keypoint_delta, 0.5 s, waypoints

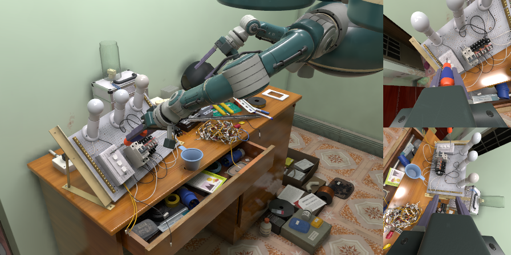R 41 477 1197, -71 69 -15, -69 -63 35, 42. L -168 564 892, -64 67 37, 73 37 58, 25. Camera 909, 0 51 86, 100 0 0

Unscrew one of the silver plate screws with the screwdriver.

R500500500 L497503502481491486517510515
